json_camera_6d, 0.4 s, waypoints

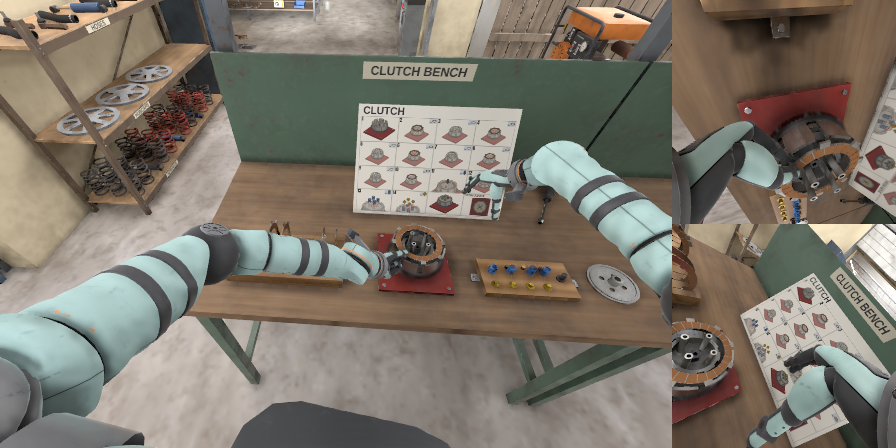R 350 -52 703, 1 67 74, -39 -68 62, 81, tips 13 -10 103, 18 89 104, 3 90 105. L 178 82 748, 83 -38 41, -2 -76 -65, 0, tips 15 -31 105, 17 -41 105, 5 -38 53. Base. Head 11 47. Camera 703, 0 -67 -74
{"right": {"position": [0.350, -0.052, 0.703], "rotation": [-0.921, 0.292, -0.259, -0.390, -0.681, 0.620], "gripper": 0.081, "thumb": [0.013, -0.010, 0.103], "index": [0.018, 0.089, 0.104], "middle": [0.003, 0.090, 0.105]}, "left": {"position": [0.178, 0.082, 0.748], "rotation": [-0.562, -0.527, 0.637, -0.023, -0.760, -0.650], "gripper": 0.000, "thumb": [0.015, -0.031, 0.105], "index": [0.017, -0.041, 0.105], "middle": [0.005, -0.038, 0.053]}, "base": [0.000, 0.000, 0.000], "head": [0.189, 0.826]}

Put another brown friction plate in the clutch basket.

{"right": {"position": [0.350, -0.052, 0.703], "rotation": [-0.921, 0.293, -0.258, -0.390, -0.681, 0.620], "gripper": 0.081, "thumb": [0.013, -0.010, 0.103], "index": [0.018, 0.089, 0.104], "middle": [0.003, 0.090, 0.105]}, "left": {"position": [0.178, 0.087, 0.754], "rotation": [-0.565, -0.527, 0.635, -0.021, -0.760, -0.650], "gripper": 0.001, "thumb": [0.018, -0.043, 0.100], "index": [0.016, -0.032, 0.101], "middle": [0.005, -0.037, 0.053]}, "base": [0.000, 0.000, 0.000], "head": [0.188, 0.825]}
